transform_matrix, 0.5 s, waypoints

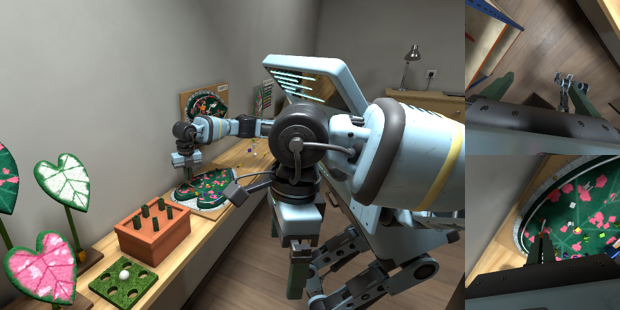R 647 -156 886, 0 0 -100, -92 -39 0, 4. L 406 439 1081, 0 0 -100, 0 -100 0, 110. Base. Camera 502 732 1390, -4 -91 -41, -100 4 0
right matrix: 0.388 -0.922 0.003 0.647 -0.922 -0.388 -0.003 -0.156 0.004 -0.001 -1.000 0.886; gripper: 0.004
left matrix: 1.000 0.001 0.000 0.406 0.001 -1.000 0.000 0.439 0.000 0.000 -1.000 1.081; gripper: 0.110
base: 0.000 0.000 0.000

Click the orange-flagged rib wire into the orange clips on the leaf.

right matrix: 0.387 -0.922 0.003 0.648 -0.922 -0.387 -0.003 -0.155 0.004 -0.001 -1.000 0.870; gripper: 0.000
left matrix: 1.000 0.001 0.000 0.406 0.001 -1.000 0.000 0.439 0.000 0.000 -1.000 1.080
